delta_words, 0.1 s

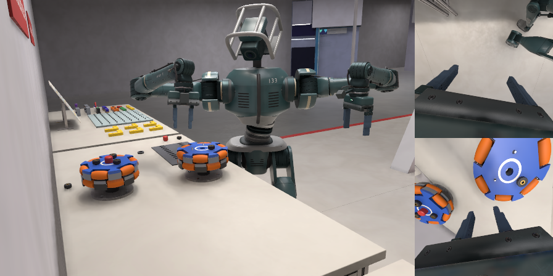R -100 267 1206, -7 97 -22, 98 10 17, 42. L 532 306 1217, -1 100 0, -19 0 98, 110. Base. Camera 480, -1 26 97, 100 4 0

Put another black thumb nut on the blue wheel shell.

R left 60 down 1 near 3 tipnear 3 cw 5 L right 0 tipaway 0 B500500500
